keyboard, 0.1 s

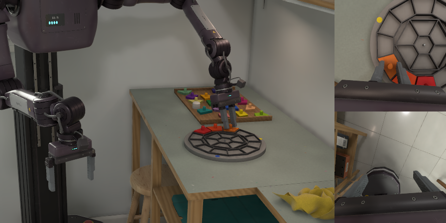R -251 654 1265, 0 100 0, -79 0 -62, 110. L 251 645 1726, 21 94 -27, -79 0 -62, 28. Base. Camera 1465, 1 33 94, 100 -3 0

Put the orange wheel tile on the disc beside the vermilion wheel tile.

L> r11 w1
